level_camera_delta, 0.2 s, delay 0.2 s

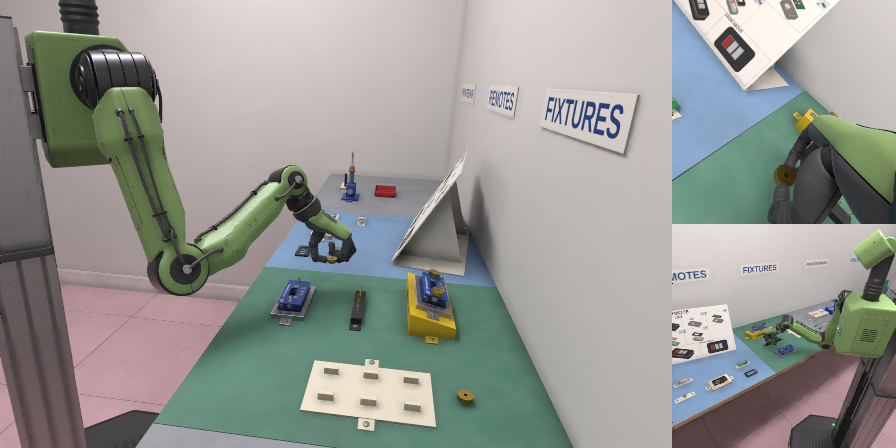R 7 412 948, 0 100 -1, 99 0 11, 10, tips 17 29 107, 18 64 108, 6 44 67, -10 41 60. Base. Camera 475, 1 31 95, 100 -4 0

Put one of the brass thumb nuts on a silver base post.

R498498499500500499497t500501499i501496498m500500500r500500500 B430499521
